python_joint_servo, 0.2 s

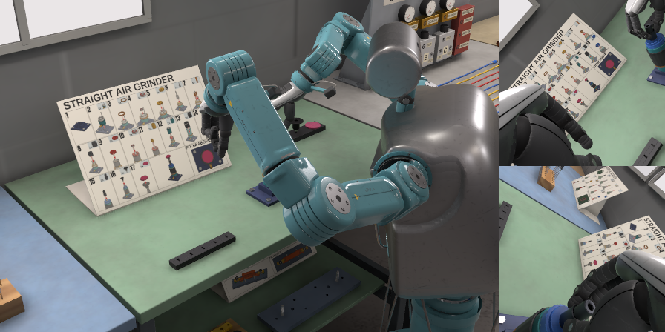R joints 137 28 -86 124 80 -76 73, 474 -5 172, 9 4 -100, 87 48 9, 9, tips 16 36 123, 24 61 124, 6 60 124. L joints 151 68 -87 94 118 -93 -8, 489 329 292, 0 0 -100, -71 71 0, 3, tips 15 -34 124, 16 -60 126, 6 -44 74. Torso joints 114. Base. Camera 55 1367 861, 29 -83 -48, -94 -33 -1
right.servo_j([2.394, 0.481, -1.502, 2.162, 1.390, -1.324, 1.281])
right.gripper.move(0.009)
right.move_thumb(0.016, 0.036, 0.123)
right.move_index(0.024, 0.061, 0.124)
right.move_middle(0.006, 0.060, 0.124)
left.servo_j([2.630, 1.188, -1.516, 1.644, 2.067, -1.622, -0.143])
left.gripper.move(0.003)
left.move_thumb(0.015, -0.034, 0.124)
left.move_index(0.016, -0.060, 0.126)
left.move_middle(0.006, -0.044, 0.074)
torso.move(0.114)
base.move(0.000, 0.000, 0.000)

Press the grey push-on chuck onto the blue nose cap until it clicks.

right.servo_j([2.398, 0.478, -1.495, 2.153, 1.407, -1.331, 1.271])
right.gripper.move(0.000)
right.move_thumb(0.018, 0.058, 0.113)
right.move_index(0.022, 0.050, 0.120)
right.move_middle(0.006, 0.048, 0.119)
left.servo_j([2.632, 1.187, -1.515, 1.643, 2.067, -1.623, -0.142])
